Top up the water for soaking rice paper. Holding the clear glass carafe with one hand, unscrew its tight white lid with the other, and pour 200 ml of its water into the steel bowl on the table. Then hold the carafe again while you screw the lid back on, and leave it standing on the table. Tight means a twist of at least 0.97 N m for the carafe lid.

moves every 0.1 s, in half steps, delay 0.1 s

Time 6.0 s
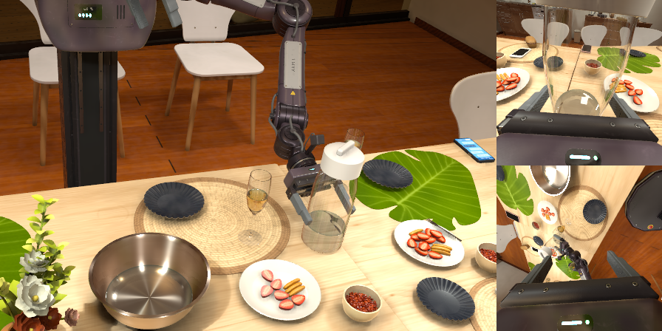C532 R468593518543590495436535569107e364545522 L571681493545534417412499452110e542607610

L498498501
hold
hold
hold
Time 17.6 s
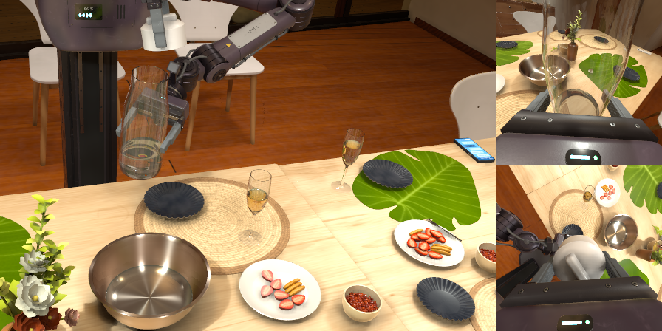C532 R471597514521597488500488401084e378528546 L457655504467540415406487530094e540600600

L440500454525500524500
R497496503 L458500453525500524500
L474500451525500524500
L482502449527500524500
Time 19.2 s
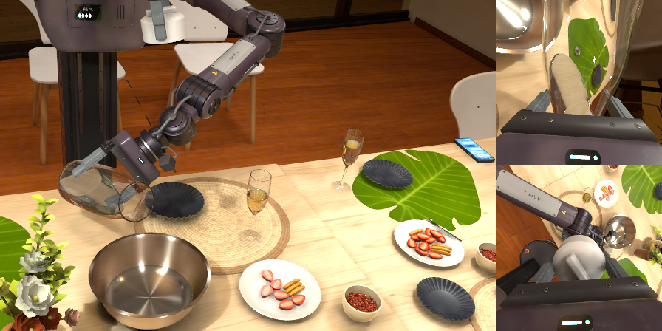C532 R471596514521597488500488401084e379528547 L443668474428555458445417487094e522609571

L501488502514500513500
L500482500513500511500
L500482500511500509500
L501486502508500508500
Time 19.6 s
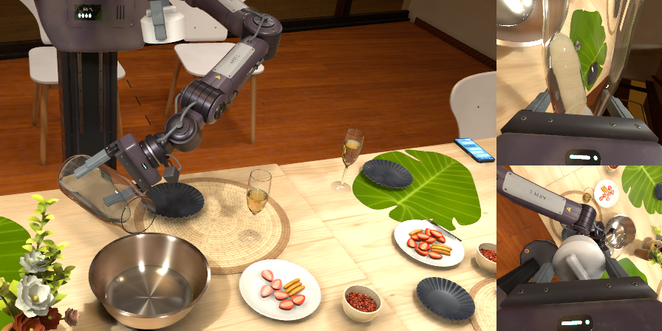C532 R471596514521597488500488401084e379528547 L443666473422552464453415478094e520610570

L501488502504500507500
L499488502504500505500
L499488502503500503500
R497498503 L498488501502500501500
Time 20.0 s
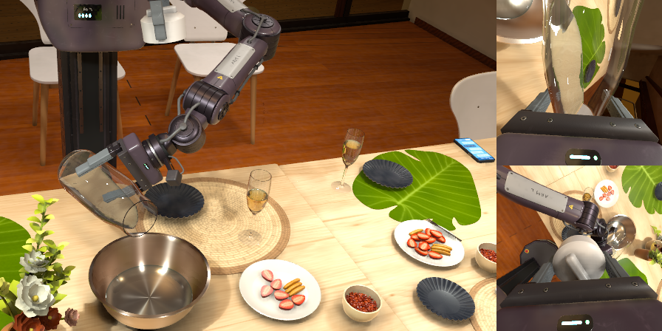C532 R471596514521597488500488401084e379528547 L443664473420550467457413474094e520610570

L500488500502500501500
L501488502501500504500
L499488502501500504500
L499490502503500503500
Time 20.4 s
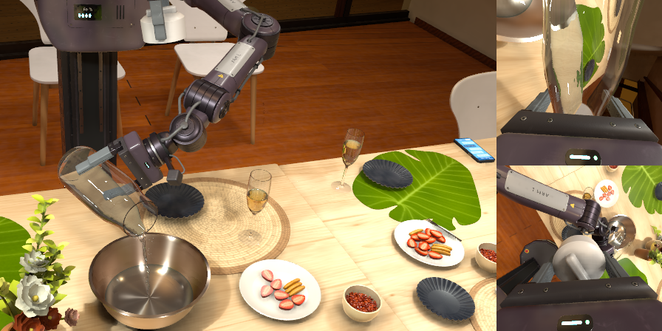C532 R470596514521597488500488401084e379528547 L443663473419549468459413472094e519610569

L499488502503500503500
L499488502503500503500
L501488502503500503500
L501488502503500503500
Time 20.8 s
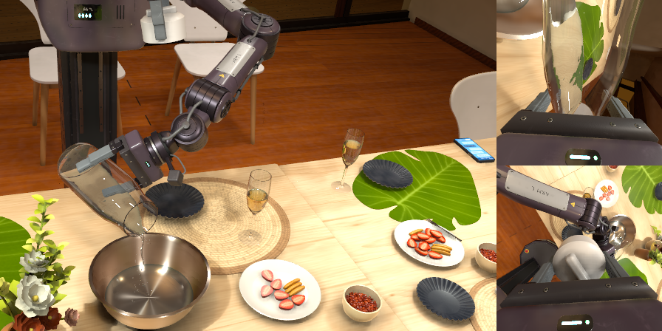C532 R470596514521597488500488401084e379528547 L443661473418548469461413469094e519609569

L501488502503500503500
L498488501503500503500
L498488501
L499490502501500502500
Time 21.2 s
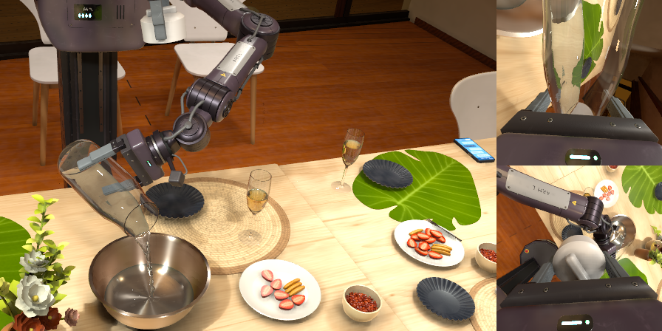C532 R470596514521597488500488401084e379528547 L443660473416546471464413467094e519609568

L501492502
hold
L499496502500500500500
hold
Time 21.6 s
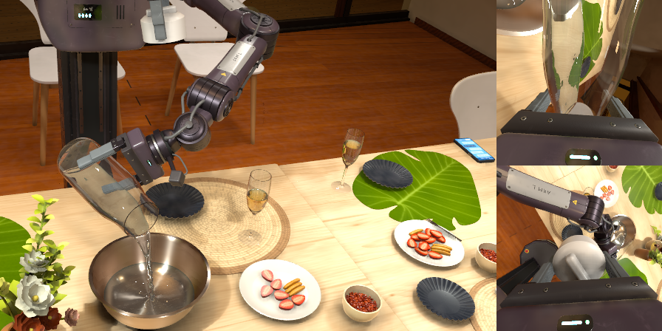C532 R470596514521597488500488401084e379528547 L444659473416546471464413466094e518609568

hold
hold
hold
hold
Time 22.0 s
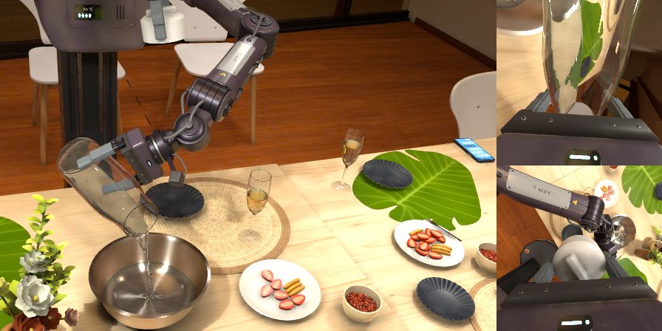C532 R470596514521597488500488401084e379528547 L443659473416546471464413466094e518609568

hold
hold
hold
hold
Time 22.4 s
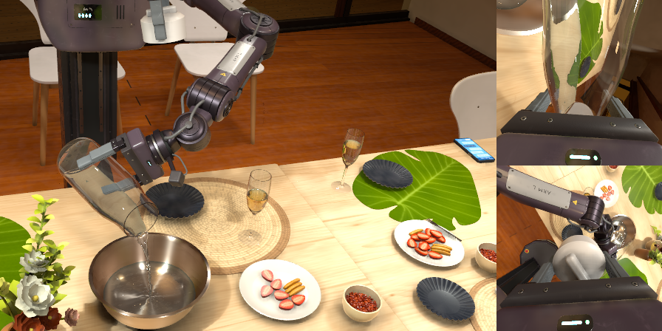C532 R470596514521597488500488401084e379528547 L443659473416546471464413466094e518609568

hold
hold
L499500502497500497500
L499504504495500495500
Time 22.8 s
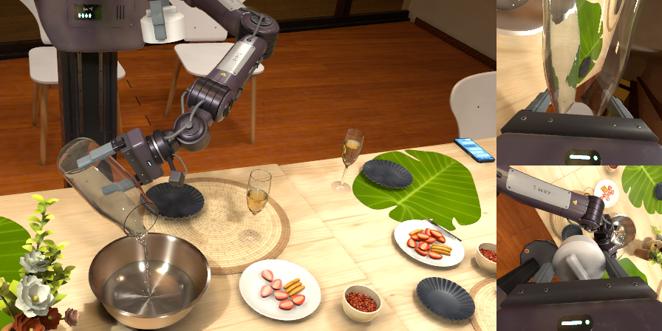C532 R470596514521597488500488401084e379528547 L443659473416546471464413466094e518609568

hold
L499498502
hold
hold
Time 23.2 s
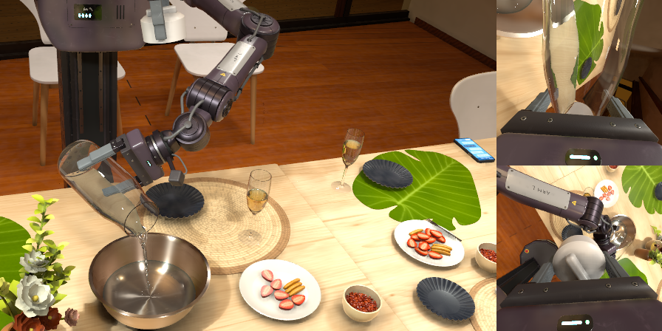C532 R470596514521597488500488401084e379528547 L444661473417547470463413467094e519609569

hold
hold
hold
R499498504
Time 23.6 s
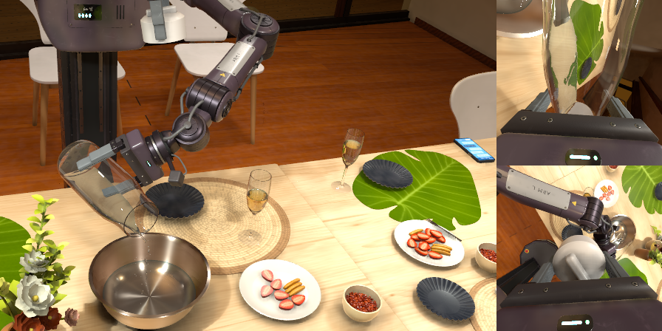C532 R470596514521597488500488401084e379528547 L443661473417547470463413467094e519609569

hold
hold
hold
hold
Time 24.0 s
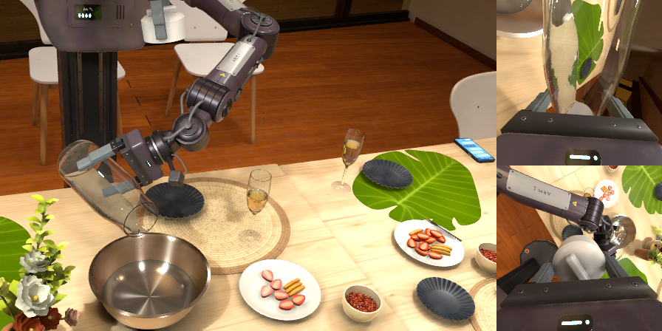C532 R471596514521597488500488401084e379528547 L443661473417547470463413467094e519609569

hold
hold
L499496502498500499500
L497504505492500494500
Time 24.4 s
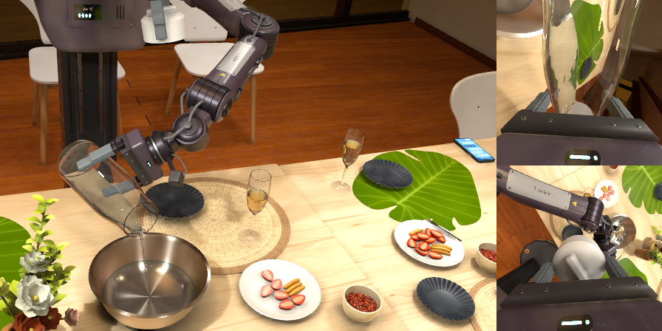C532 R471596514521597488500488401084e379528547 L443661473417547470463413468094e519609569

L497514505487500489500
L497522505481500484500
L495524505478500481500e506498507
L495518505478500479500e505496505
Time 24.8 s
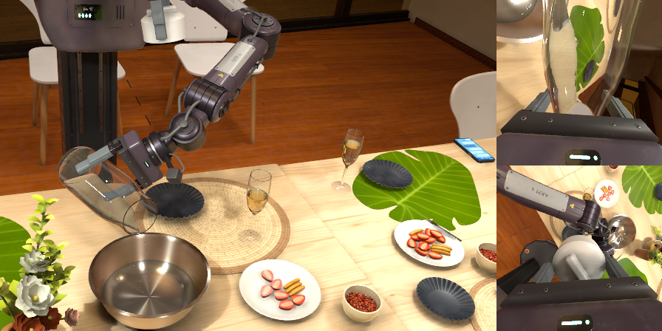C532 R471596514521597488500488401084e379528547 L443666473423552464452415479094e520609570

L497510505476500480500e507494504
L497494505474500480500e512484505
L497480505473500478500
L498466507475500476500
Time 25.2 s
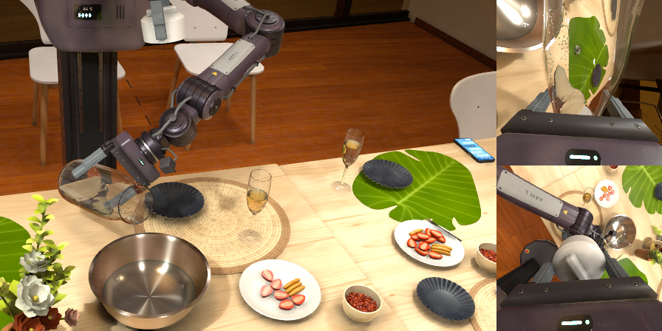C532 R471596514521597488500488401084e379528547 L443666474431556454440420493094e524606573

L497464511475500476500
L499468519473500476500
L497474528473500476500
L499476535473500476500
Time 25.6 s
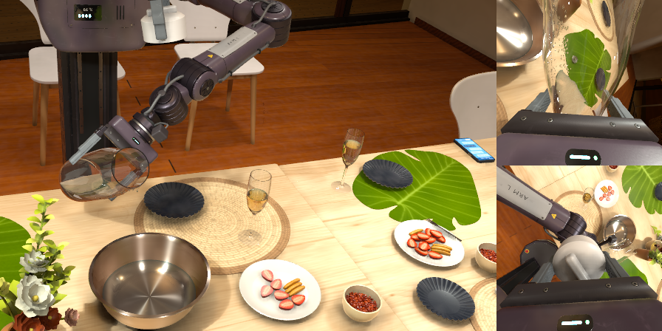C532 R471596514521597488500488401084e379528547 L442659477443557440424436510094e527601576

L501480543473500476500
L503484549473500478500
L504488553473502478500
L508490554473502476500
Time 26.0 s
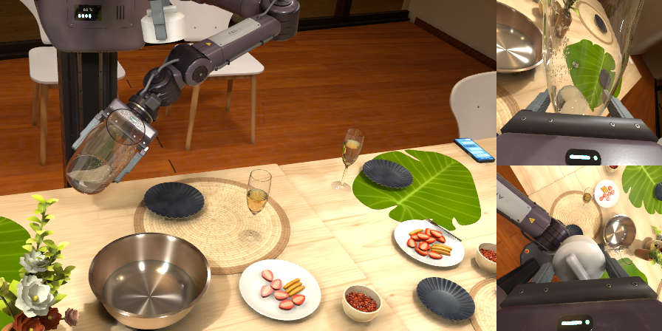C532 R471596514521597488500488401084e379528547 L443657486453554430415451520094e533600584

L515490554473500476500
L525490555475500476500
L538490554475500476500
L557490549473500478500e526502572
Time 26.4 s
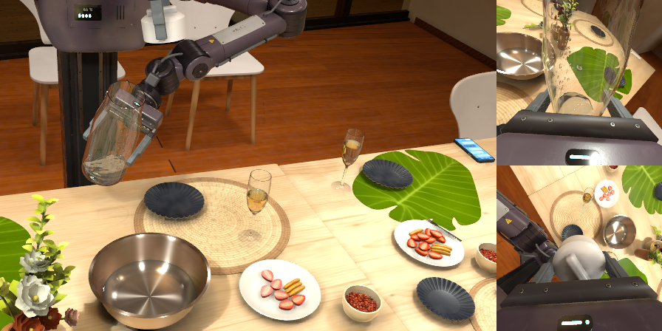C532 R471596514521597488500488401084e379528547 L448655498462546420408474528094e538600595

R499500502 L572494545473500478500
R499510502 L579494539476500482500
R496522501 L575494531481500484500
R496534501 L551494519487500489500
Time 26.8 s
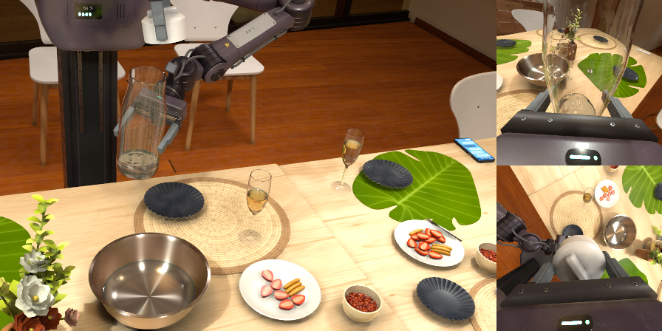C532 R471598514521597488500488401084e379528545 L467654508469535412405496531094e543601615

R494542502 L525496510492500494500
R496532499 L507496504497500497500
R496518499
R497506503
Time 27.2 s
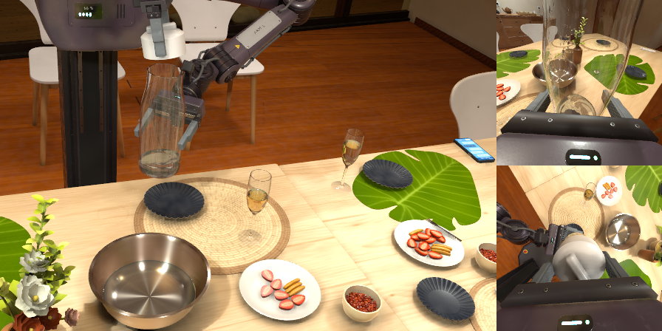C532 R471606514521597488500488401084e379530542 L471654509471533410405500531094e544601619

hold
hold
hold
hold
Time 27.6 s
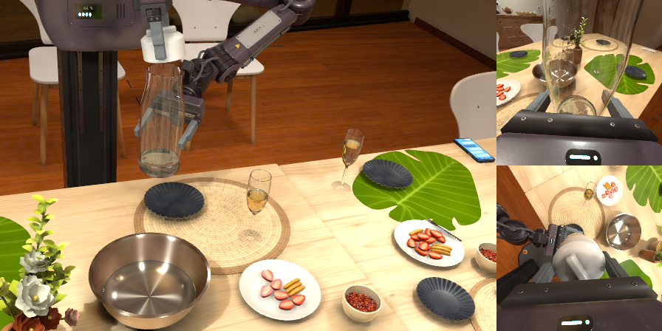C532 R471606515521597488500488401084e379530542 L471654509471533410405500531094e544601619

hold
R496498501
R496498499
hold
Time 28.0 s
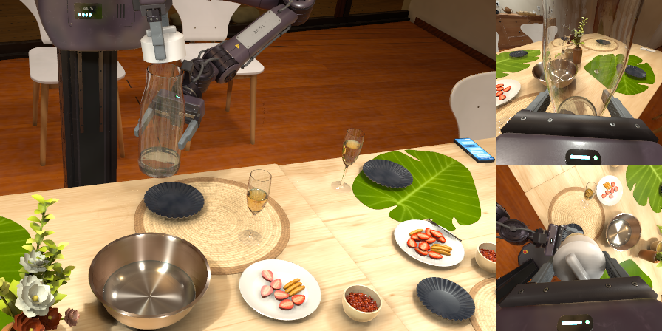C532 R471606514521597488500488401084e379530542 L471654509471533410405500531094e544601619

hold
R497498503
hold
R497492503 L478498496503500503500
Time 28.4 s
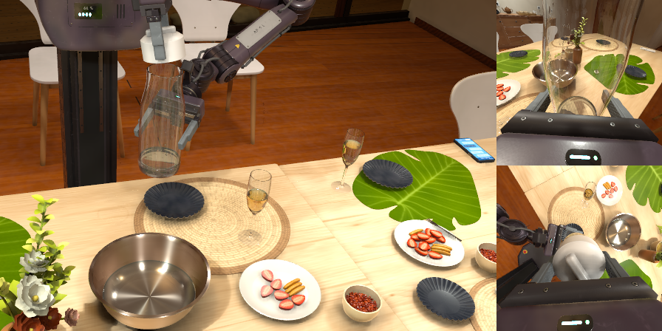C532 R471606514521597488500488401084e379530542 L471654509471533410405500531094e544601619

R496482501 L445498482511500511500
R496468501 L419500470519500516500e485498409
R496458499 L409500463522500519500e478492396
R496460501 L416500459525500522500e472492404
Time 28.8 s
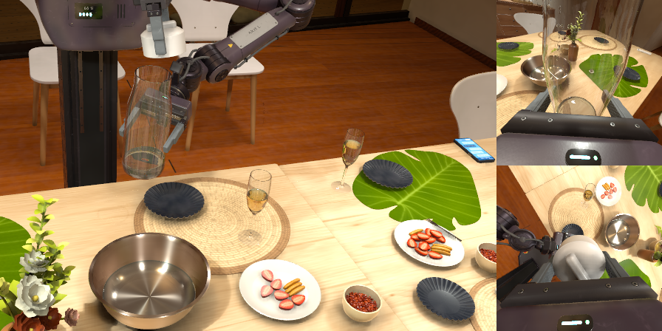C532 R471601514521597488500488401084e379529544 L458655504467540414406488530094e541600601

R497470503 L434500456527500524500e472490421
R497484505 L454500452525500524500e472490435
L472502450525500524500e474496449
L481504447527500524500
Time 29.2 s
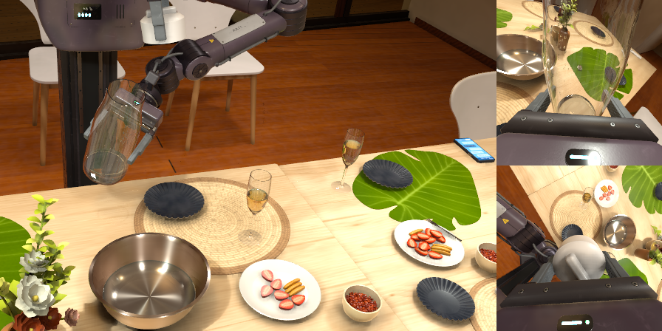C532 R470596514521597488500488401084e379528546 L445656493458550424410464526094e534599586

L490504447528500526500
L493504452526500526500
L497504457525500524500
L496506464525500524500
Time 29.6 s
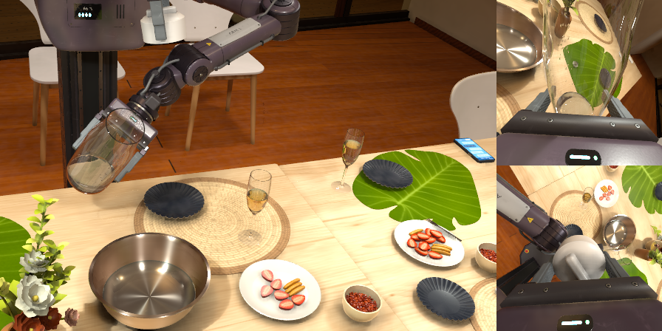C532 R470596514521597488500488401084e379527546 L442658482447556436420443516094e529600579

L498506469525500524500
L498510478527500524500
L498510484527500524500
L498512492525500524500
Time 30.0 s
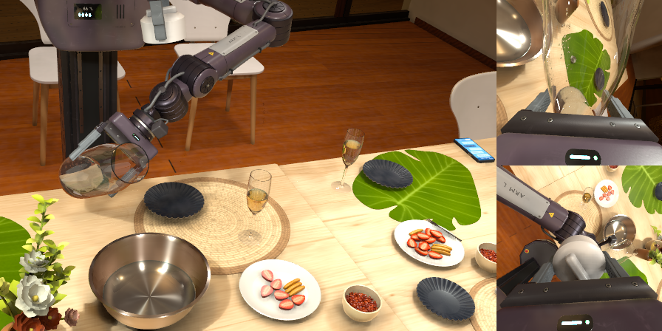C532 R470596514521597488500488401084e379527546 L442661475436557449432426502094e525604573

L501514498525500524500
L502512501525500522500
R499498502 L501504502524498520500
L501498502522498519500
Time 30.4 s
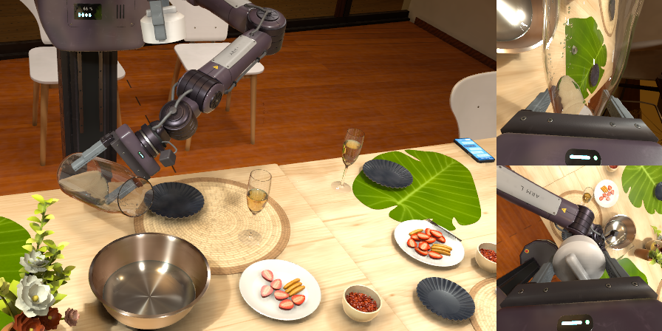C532 R470596514521597488500488401084e379527546 L442664474426554460447417486094e522608571

L502492499517500516500
L501488498514500513500
L501484498514500513500
L502484499511500511500
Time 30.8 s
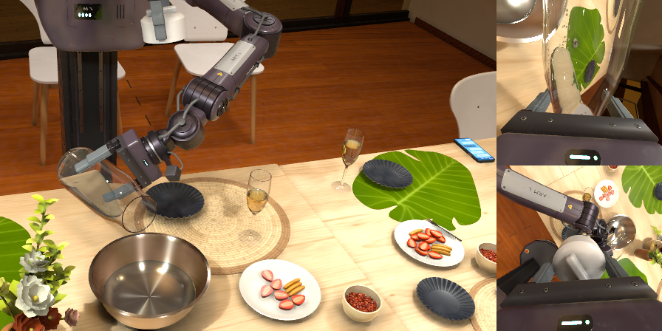C532 R471596514521597488500488401084e379527546 L443663473419549468459413472094e520609569

L500484500508500506500
L501488502505500505500
L500488500503500503500
L501490502503500503500
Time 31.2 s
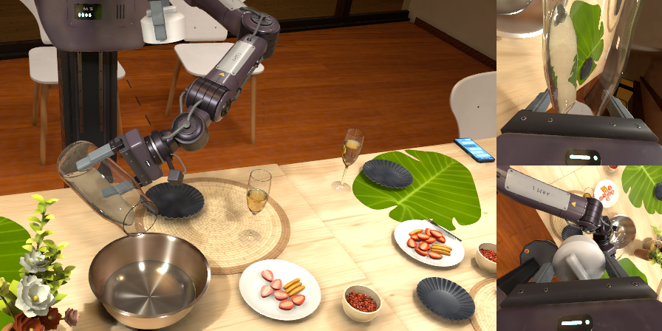C532 R471596514521597488500488401084e379527546 L444661473417547470462413467094e519609569

L499488502503500503500
L500490500503500503500
L500488500
L501490502501500502500
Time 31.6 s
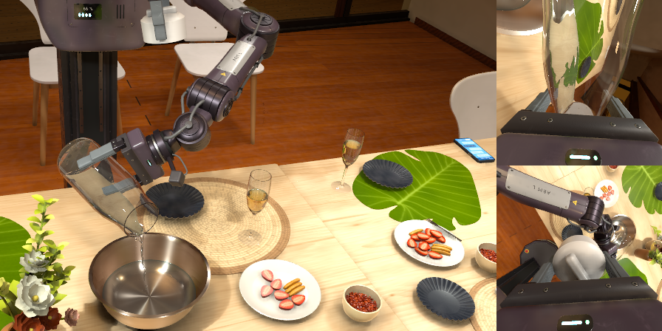C532 R471596514521597488500488401084e379527546 L444659473416546472465413465094e518608568

hold
L497502503495500497500
L495512505486500487500
L494520508478500481500
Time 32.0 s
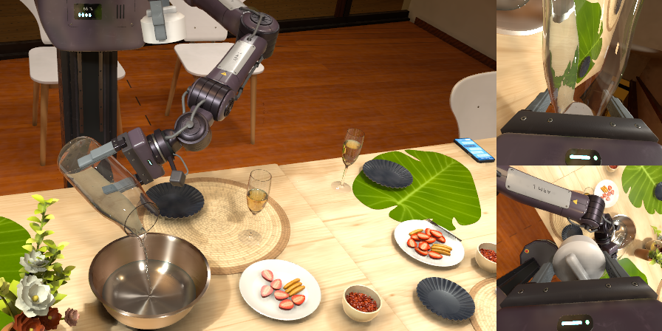C532 R471596514521597488500488401084e379527546 L443660473416546471463413467094e519608569

L494518508476500480500
L494512508475500478500
L495500505473500476500
L495490505470500475500e511482503
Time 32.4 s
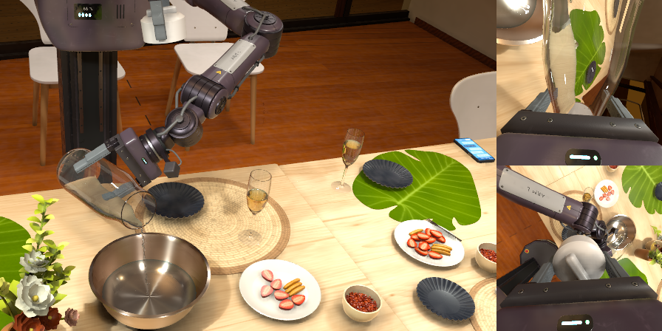C532 R471596514521597488500488401084e379527546 L443664474425554461448416483094e522607572

L499482504473500476500e512476505
L498478507473500476500e509480504
L499478511473500476500e513482511
L499482519473500476500e514484513
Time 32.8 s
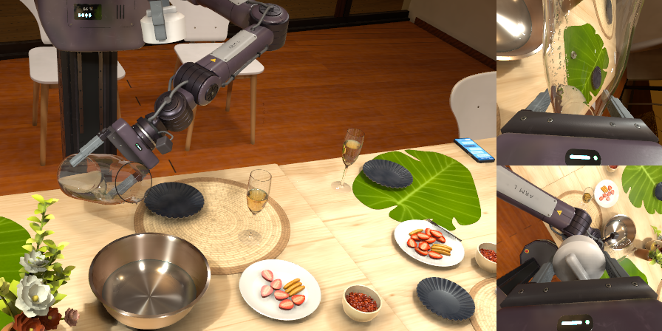C532 R471596514521597488500488401084e379528546 L442661475436557449433426501094e525602574

L499482527470500475500e518488520
L501482535470500475500e518486522
L503486543473500476500
L503488549473502476500
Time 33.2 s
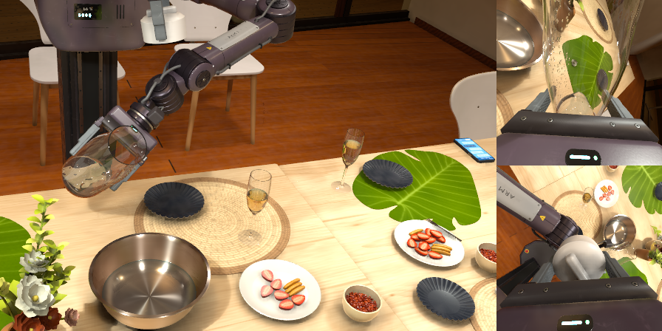C532 R471596514521597488500488401084e379528546 L443658481448556436420442515094e530599580

L503488555473502476500
L509488556473500476500
L515490556473500476500
R497504503 L528490557473500476500
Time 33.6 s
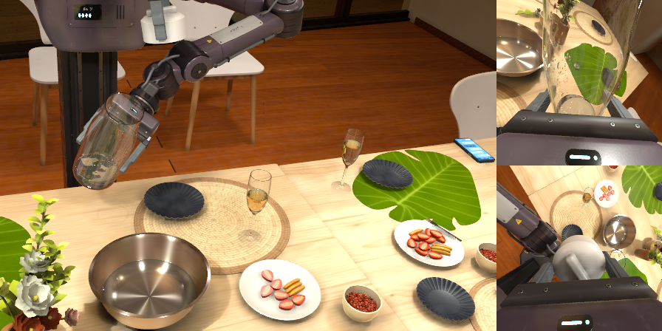C532 R471596514521597488500488401084e379528546 L446655494459549423410466527094e535599588

R497516503 L542490555473500476500
R499528502 L561492550473500476500e529500577
R498538501 L582494544475500478500
R496538501 L585492537478500481500
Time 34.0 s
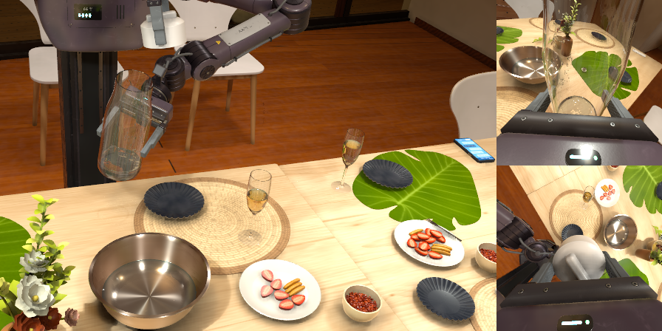C532 R471601514521597488500488401084e379529544 L457654504467540415406487531094e542600606

R496526501 L572494528481500484500
R496512501 L545496519487500489500
L517496508
hold
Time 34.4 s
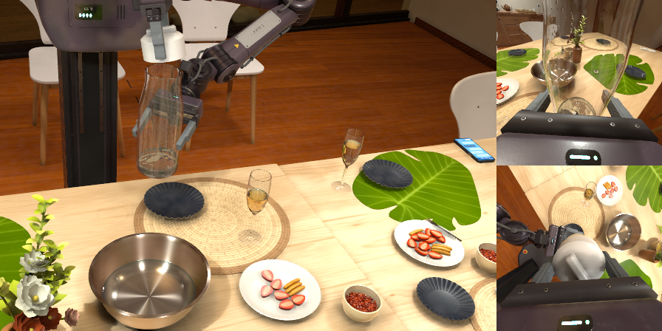C532 R471606514521597488500488401084e379530542 L471654509471533410405500531094e544601619

hold
hold
hold
hold
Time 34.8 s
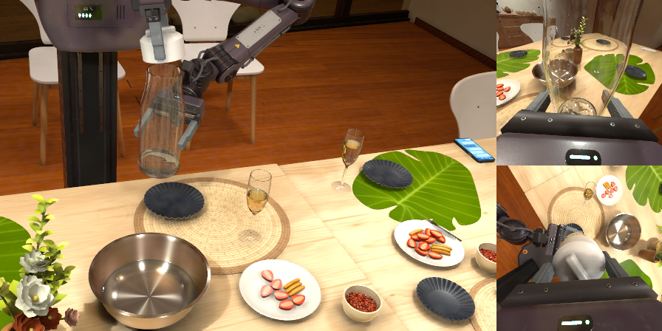C532 R471606514521597488500488401084e379530542 L471654509471534411405500531094e544600619

R497498503 L497496503
hold
R496504501
R496518501498500501500
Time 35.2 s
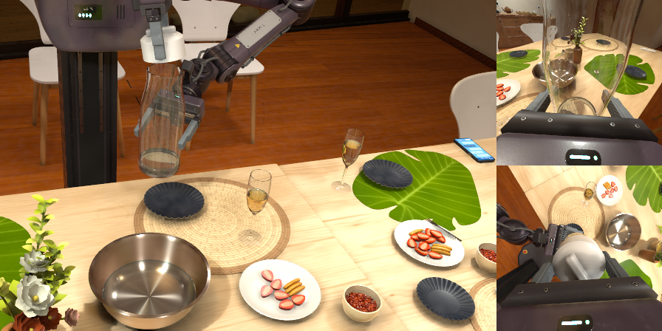C532 R471606514521597488500488401084e379530542 L471654509471534410405500531094e544600619

R498528501
R498528501
R499522498
R503514497501500504500
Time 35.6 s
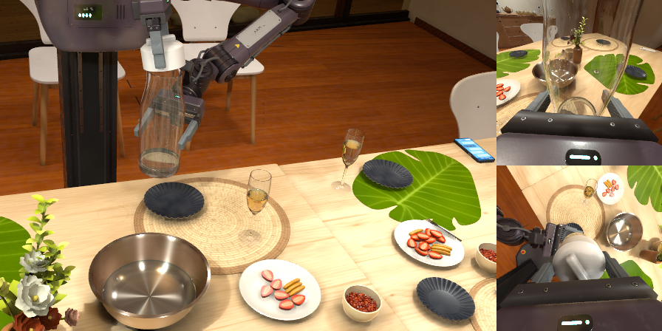C532 R471612514520597487500487401084e380532539 L471654509471534411405500531094e544601619

R505508496505500509500
R505506496511500516500
R503508497514500521500
R500510500512500522500
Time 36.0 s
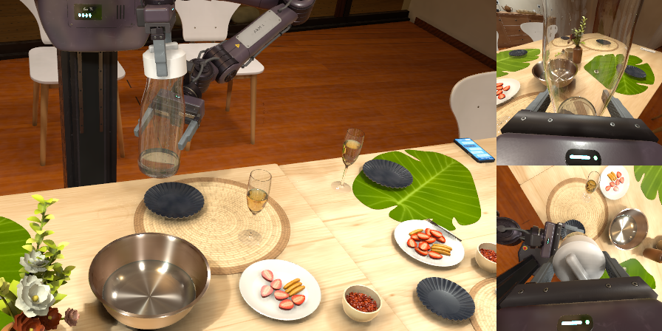C532 R472614513511599493501493400084e390534542 L471654509471534411405499531094e544600619

R497508503509500516500
R495504504505500509500
hold
hold
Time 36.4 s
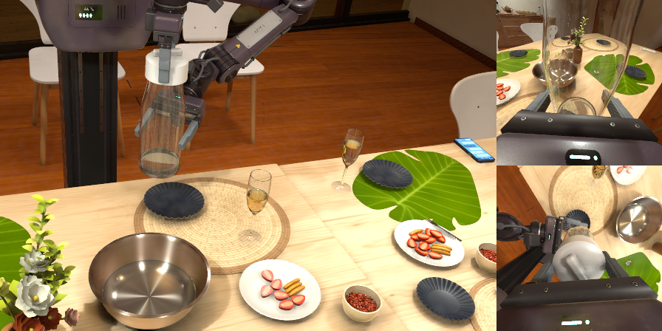C532 R472616513499600499501499400084e397535544 L471654509470534411405499531094e544601619

hold
R497512503
R497524503
R497526503
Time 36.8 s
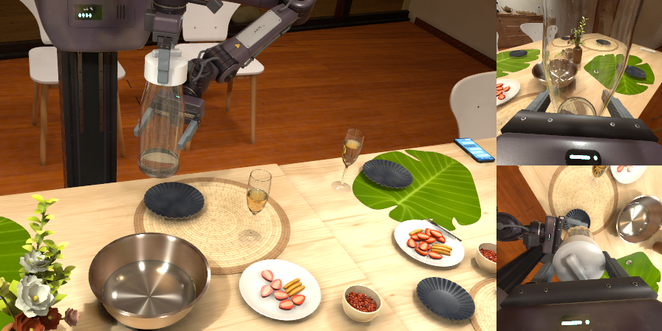C532 R472618513500600499501499400084e397536543 L471654509470533411405500531094e544601619

R496520501
R497514503
R497508505501500498500
R497504503501506498500
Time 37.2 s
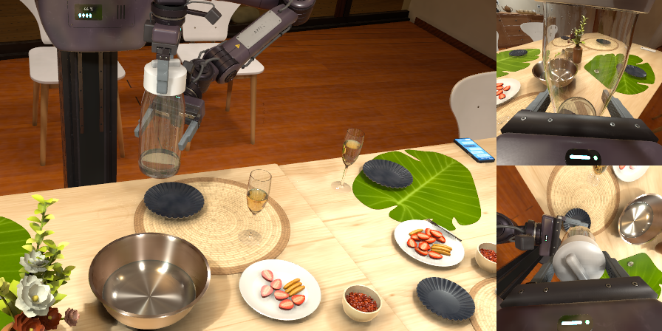C532 R472622513500600499501499400084e397537541 L471654509471534411405499531094e544601619

R497504503502514499500
R499504502502530499500
R499504504499548498500
R499504504499572498500
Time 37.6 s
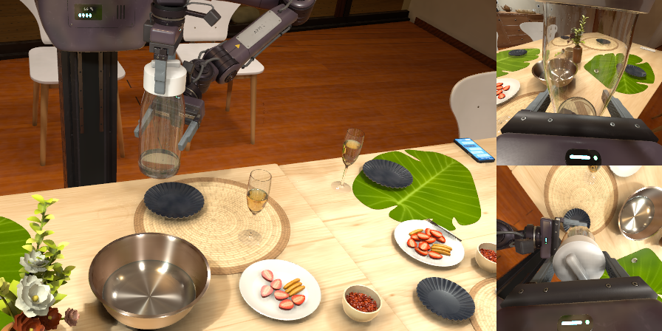C532 R472622513499600499484499401084e397538540 L471654509470534411405499531094e544601619

R497504503501592498500
R497504503501602498500
R499504502501604496500
R499504502501602496500e504516482
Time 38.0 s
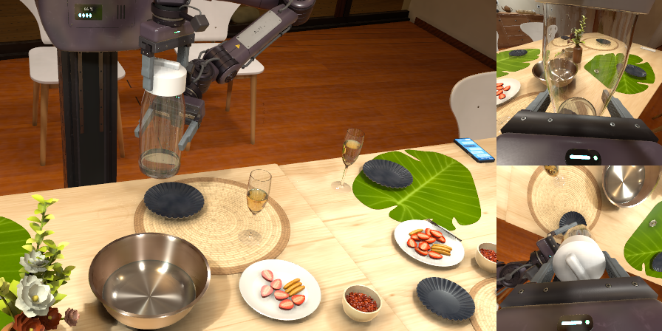C532 R472622513499600499419499442084e398543535 L471654509471534411405500531094e544601619

R499502502501602498500e504510491
R499502502499604498500e504508493
R499502502499604496500e501504496
R499504502499604496500e499504496
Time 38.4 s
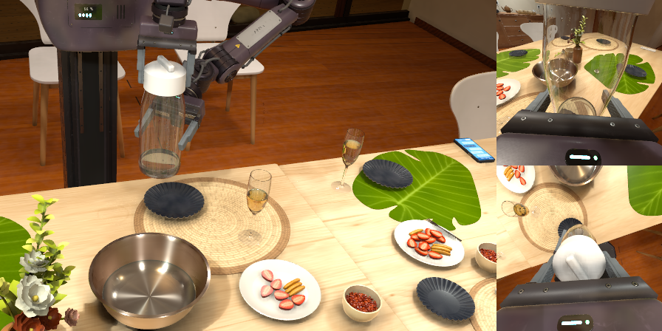C532 R472622513499600499400499506084e398543534 L471654509471534411405500531094e544600619

R499502502499604496500e500506494
R499502502499604496500e502508493
R498504501499600496500e501504496
R498504501499584496500
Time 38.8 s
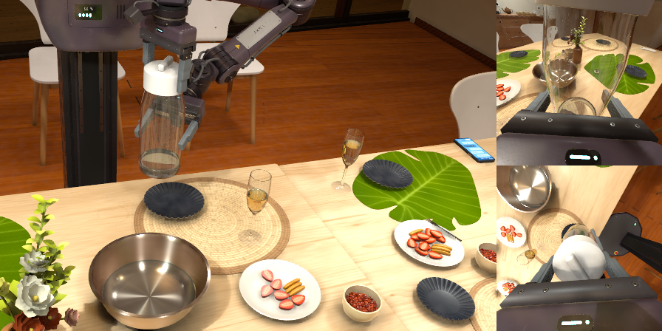C532 R472622513499600499434500575084e398543534 L471654509471533410405500531094e544601619

R498502501499566498500e501502498
R498502501499552498500
R499502502497544497500
R499502502499532496500e500508494
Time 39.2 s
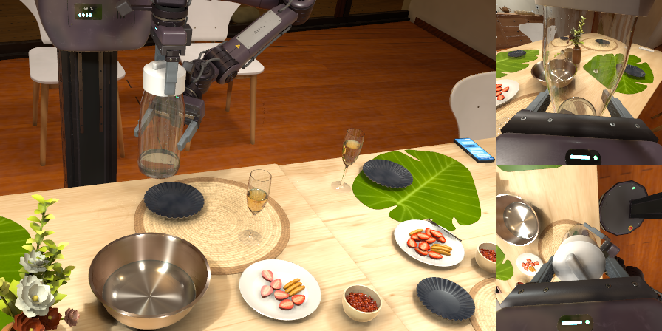C532 R472622513498600500473500596084e398544534 L471654509469533411406500533094e544600619

R498502501499522496500
R496498501500498500500 L499496502500500500500
hold
L497498503
